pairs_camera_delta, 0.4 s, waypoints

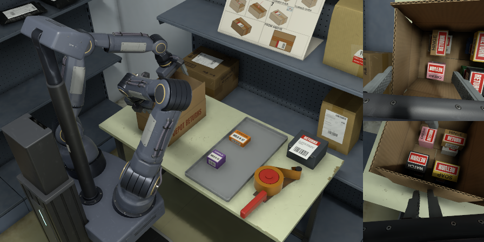R -141 -43 1662, 21 39 90, 93 20 -30, 14. L -18 -168 1786, 36 64 68, -62 71 -34, 110. Base. Camera 1218, -5 -75 -66

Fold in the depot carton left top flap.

R: position x=+31 y=-6 z=+35 rotation rx=+0.3 ry=+0.1 rz=-0.1 grip=+1 | L: position x=-25 y=+21 z=-22 rotation rx=-9.8 ry=-4.9 rz=+7.0 | base forward=+1 left=+0 turn_left=+0.0
